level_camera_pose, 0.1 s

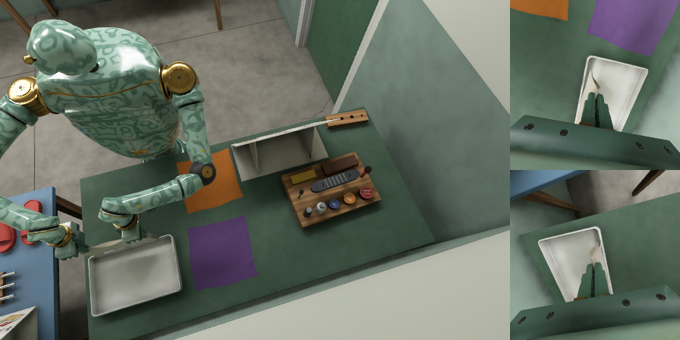R -597 1020 136, 4 99 -14, -28 15 95, 2. L -400 1015 185, 5 99 -15, 27 -16 -95, 3. Base. Camera 2000, 0 92 39, 100 0 0
R351755284504599486472515595002 L400754296505599485527484405003 B500500500

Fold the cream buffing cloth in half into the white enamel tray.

R353755277505598481472519594000 L402754289505598481527480406006
